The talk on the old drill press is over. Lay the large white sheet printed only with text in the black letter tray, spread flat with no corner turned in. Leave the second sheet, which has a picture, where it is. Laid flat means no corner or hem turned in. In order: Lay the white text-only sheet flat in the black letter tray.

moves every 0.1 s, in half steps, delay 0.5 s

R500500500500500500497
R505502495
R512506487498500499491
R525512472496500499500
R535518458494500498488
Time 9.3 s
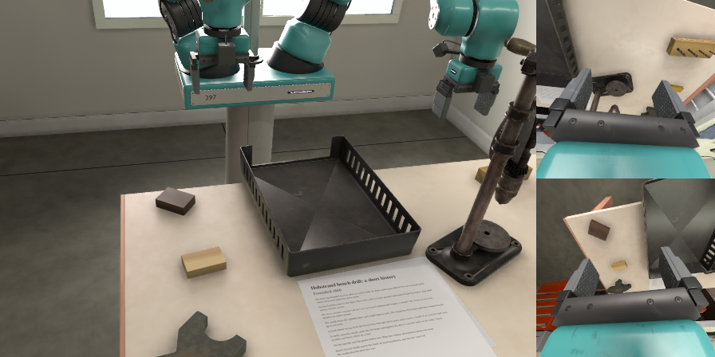C535 R483601468500600501597500526094 L609611476500600500597499526094

R550524443492500498500
R559528432490500497485
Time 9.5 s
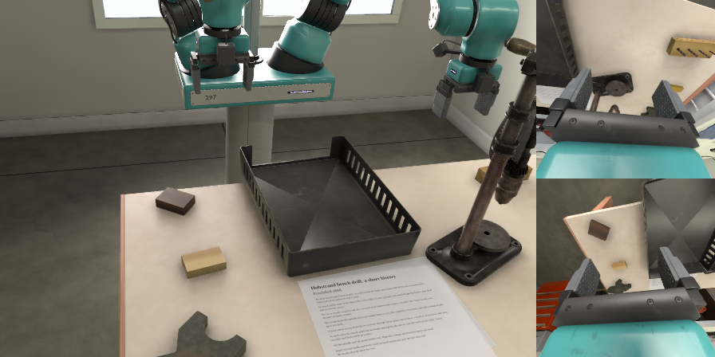C535 R483601468500600501597500526091 L609611476500600500597499526094

R565532425490500497500
R563532425490500497484
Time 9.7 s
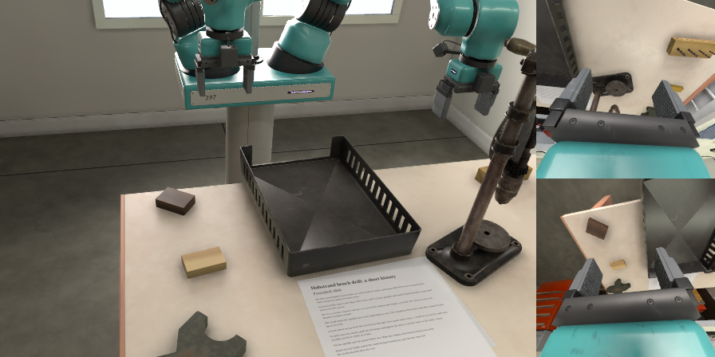C535 R485602466500600500597500526082 L609611476500600500597499526094

R566532423490500497500
R566532421490500497484
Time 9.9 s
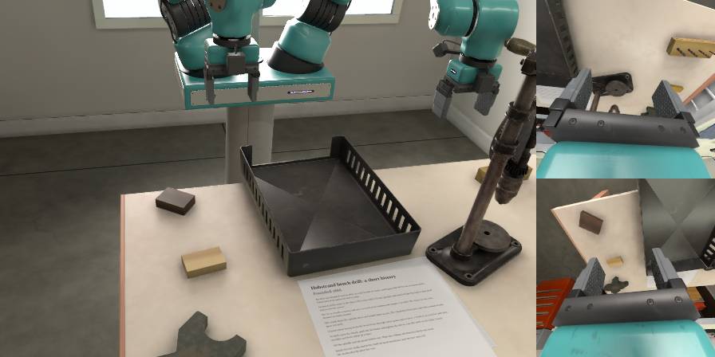C535 R489605461501600498597500526070 L609611476501600500597499526094

R566532421488498497500
R566532421488498497484
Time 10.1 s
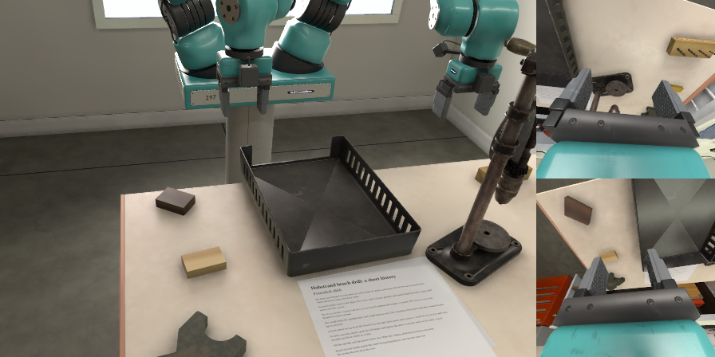C535 R496608453502600494597500526058 L609611476501600500597499526094

R566532421488500497500
R566532423488500497486
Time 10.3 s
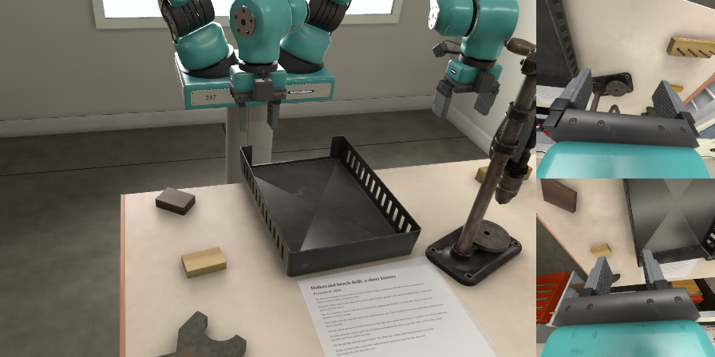C535 R503611445503600491597500526045 L609611476501600500597499526094

R563532425490500497500
R563536425490500499495
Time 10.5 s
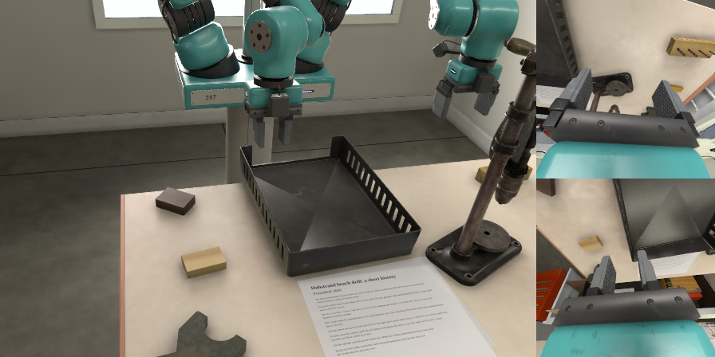C535 R510615437504599488597500526033 L609611476501600500597499526094

R557540431490500499500
R551544438492500498495
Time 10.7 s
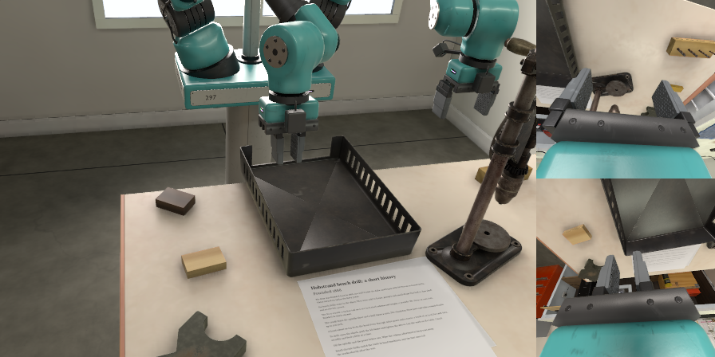C535 R517618428505599484596500527020 L609611476501600500597499526094

R542548448494500498500
R533552457496500499500
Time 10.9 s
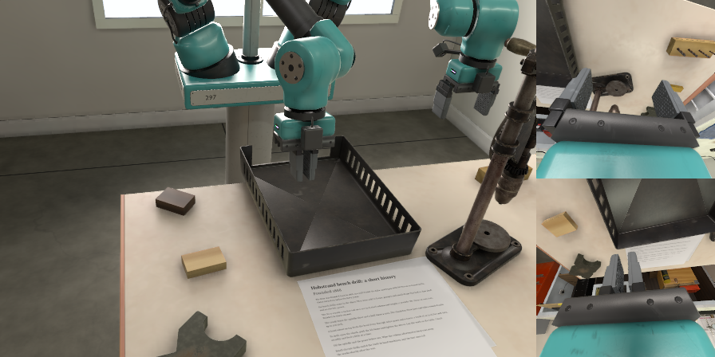C535 R524622420506598480596500527010 L609611476501600500597499526094

R523544471
R511532482498500499500
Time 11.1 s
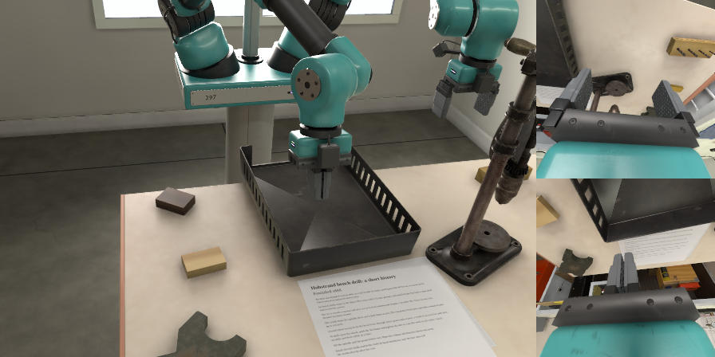C535 R531626412506597477596500526002 L609611476501600500597499526094

R505518489
R502510494
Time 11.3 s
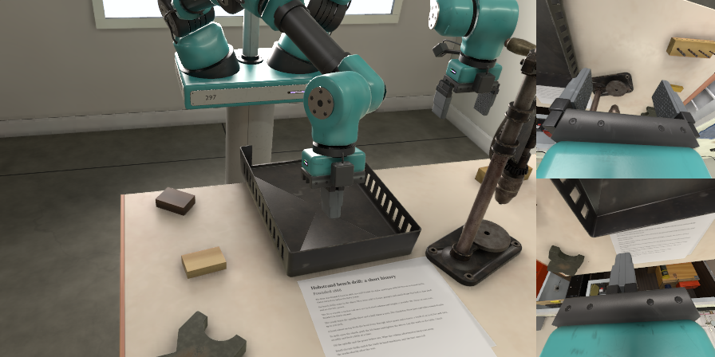C535 R536631406507597475596500526000 L609611476501600500597499526094

hold
hold
